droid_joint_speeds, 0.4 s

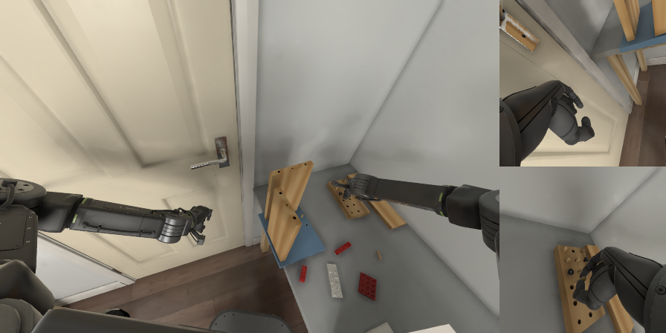R joints 81 43 -123 76 -139 41 -84, 603 -332 832, 0 0 -100, 91 -42 0, 0, tips 15 29 90, 16 46 92, 6 37 54, -8 36 49, -19 35 44. L joints 72 59 -123 120 5 -47 93, 410 207 825, 1 0 -100, -97 24 -1, 10, tips 14 -24 90, 14 -56 92, 6 -36 63, -8 -33 56, -18 -33 50. Torso joints 789. Base. Camera 133 10 1459, 68 8 -73, 12 -99 0

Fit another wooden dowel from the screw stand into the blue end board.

[-0.03, -0.01, 0.00, 0.64, -0.37, 0.51, 0.48, 1.00, 0.000, 0.000, 0.000, 0.000, 0.000, 0.000, 0.000, 0.000, 0.000, 0.000, 0.000, 0.000, 0.000, 0.000, 0.000, 0.00, 0.00, 0.00, 0.00, 0.00, 0.00, 0.00, 0.88, 0.000, 0.000, 0.000, 0.000, 0.000, 0.000, 0.000, 0.000, 0.000, 0.000, 0.000, 0.000, 0.000, 0.000, 0.000, 0.001, 0.000, 0.000, 0.000]
